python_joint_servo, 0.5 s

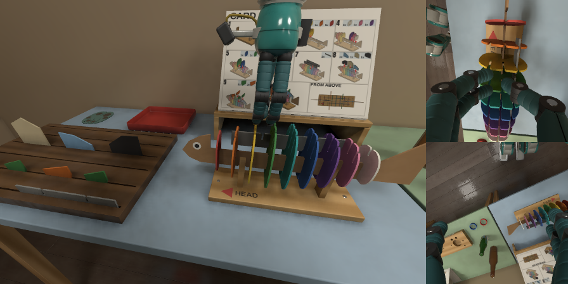R joints -18 146 61 98 -36 97 139, 316 -196 485, 0 0 -100, 0 100 0, 126, tips 0 -75 146, 12 74 147, -12 74 147. L joints 87 48 -73 93 -86 88 84, 466 118 168, -6 -3 -100, 93 36 -7, 10, tips 0 14 145, 12 -13 146, -12 -13 146. Torso joints 487. Base. Head 32 32. Camera 184 47 283, 72 44 -53, 52 -85 0
right.servo_j([-0.306, 2.556, 1.062, 1.704, -0.636, 1.693, 2.419])
right.gripper.move(0.126)
right.move_thumb(0.000, -0.075, 0.146)
right.move_index(0.012, 0.074, 0.147)
right.move_middle(-0.012, 0.074, 0.147)
left.servo_j([1.520, 0.841, -1.275, 1.621, -1.497, 1.527, 1.461])
left.gripper.move(0.010)
left.move_thumb(0.000, 0.014, 0.145)
left.move_index(0.012, -0.013, 0.146)
left.move_middle(-0.012, -0.013, 0.146)
torso.move(0.487)
base.move(0.000, 0.000, 0.000)
head.move(0.552, 0.560)

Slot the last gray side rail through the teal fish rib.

left.servo_j([1.419, 1.209, -1.258, 1.985, -1.471, 1.471, 1.446])
left.move_thumb(0.000, 0.013, 0.145)
head.move(0.550, 0.558)
